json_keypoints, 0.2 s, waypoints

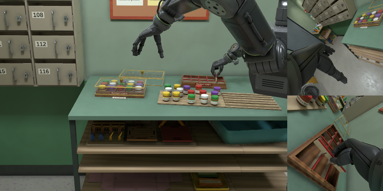R 454 -619 62, 15 -19 -97, 92 40 7, 0, tips 13 33 104, 20 45 105, 6 44 105, -8 36 47, -18 35 43. L 462 235 349, 0 0 -100, -100 0 0, 81, tips 13 10 103, 18 -89 104, 3 -90 105, -11 -90 102, -24 -88 86. Base. Camera -62 1192 581, 47 -82 -34, -87 -50 1
{"right": {"points": [435.8, -596.1, 178.8, 445.2, -622.6, 61.7, 463.5, -614.7, 63.1], "thumb": [13.5, 32.8, 104.3], "index": [20.4, 45.0, 104.7], "middle": [5.9, 44.2, 105.3], "ring": [-8.2, 35.5, 47.2], "little": [-18.4, 34.8, 42.7]}, "left": {"points": [462.4, 235.0, 469.3, 411.9, 235.1, 349.4, 512.5, 235.1, 349.2], "thumb": [12.6, 10.3, 103.3], "index": [17.7, -89.0, 104.3], "middle": [3.4, -89.5, 105.2], "ring": [-10.6, -90.1, 102.1], "little": [-23.7, -87.9, 85.7]}, "base": [0.0, 0.0, 0.000]}

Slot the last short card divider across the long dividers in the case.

{"right": {"points": [435.1, -594.7, 170.1, 445.9, -622.5, 53.5, 463.9, -614.0, 54.8], "thumb": [14.2, 45.5, 99.6], "index": [18.9, 40.1, 103.0], "middle": [4.9, 37.1, 101.8], "ring": [-8.3, 35.2, 47.4], "little": [-18.1, 34.9, 42.7]}, "left": {"points": [462.4, 235.1, 469.3, 411.8, 235.1, 349.5, 512.4, 235.1, 349.2]}}
